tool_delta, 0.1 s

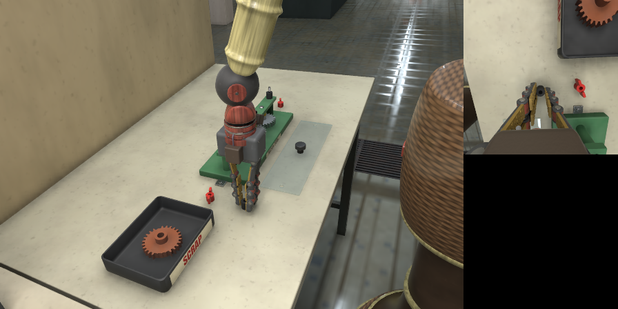R -12 544 641, 0 100 0, -90 0 43, 18. Base. Camera 571, -4 55 83, 100 8 0

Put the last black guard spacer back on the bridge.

R500501477500500500493 B500500500
